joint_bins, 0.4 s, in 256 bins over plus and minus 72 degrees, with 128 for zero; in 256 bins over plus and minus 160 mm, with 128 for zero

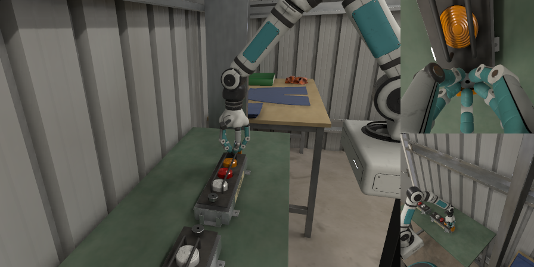R joints 10 23 118 0 40 52, 513 -81 82, 0 0 -100, 46 -89 0, 20, tips 0 -18 146, 16 -4 146, 10 15 146, -11 14 147, -16 -5 147. Torso joints 692. Base. Camera 338 824 490, 29 -89 -35, -95 -30 -4

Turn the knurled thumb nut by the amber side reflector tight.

128 128 128 128 128 207 31 128 128 128 125 128 127 128 128 128 129 128 128 128 128 128 128 128 128 128
